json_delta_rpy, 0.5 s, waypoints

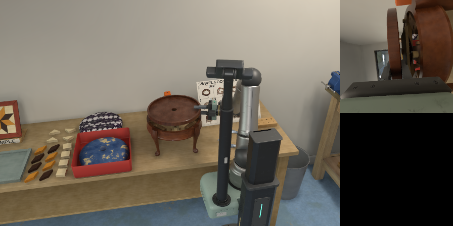R 446 158 244, 31 95 -2, -1 -1 -100, 24. Base. Camera -1094 515 1224, 84 -11 -53, -16 -99 -5

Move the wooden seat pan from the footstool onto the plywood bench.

{"arm": {"position": {"x": -22.5, "y": -101.7, "z": 27.1}, "rotation": {"roll": 1.5, "pitch": -0.5, "yaw": -11.8}, "grip": 0.00}, "base": {"forward": 0.1, "left": -0.1, "turn_left": 0.0}}
